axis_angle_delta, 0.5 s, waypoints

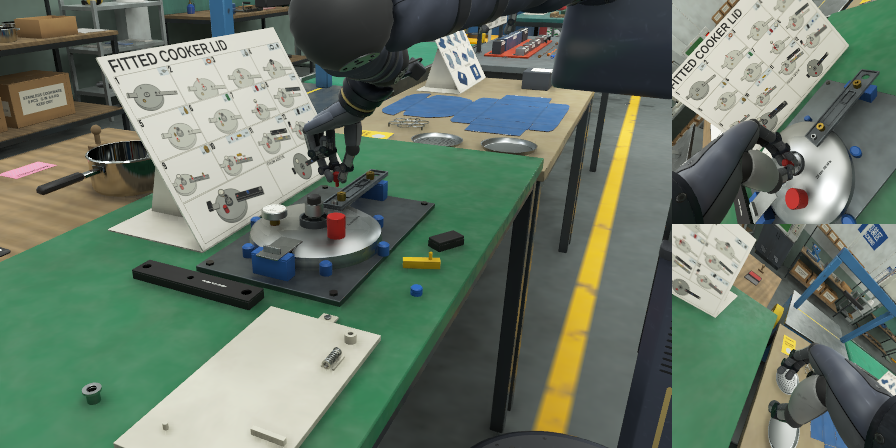R 419 -436 312, 0 0 -100, 100 0 0, 40, tips 15 19 124, 24 75 125, 6 74 125, -10 40 66, -21 39 60. L 414 221 136, 0 0 -100, -99 16 0, 4, tips 15 -37 124, 23 -55 125, 6 -56 125, -10 -42 58, -22 -41 52. Camera -139 1005 457, 53 -75 -39, -82 -58 -1

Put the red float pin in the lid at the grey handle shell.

right position: 0.0 0.0 0.0; rotation: 0.54 0.24 0.80 0.1; gripper: 4.1; thumb: 0.0 0.0 0.0; ring: 0.0 0.0 -0.1; little: 0.0 0.0 0.0
left position: 4.6 -5.8 -3.3; rotation: -0.01 0.02 1.00 10.0; gripper: 0.0; thumb: -0.1 -0.6 -0.1; index: 0.0 0.2 0.0; middle: 0.0 0.4 -0.1; ring: 0.0 0.0 -0.1; little: 0.1 0.0 0.0
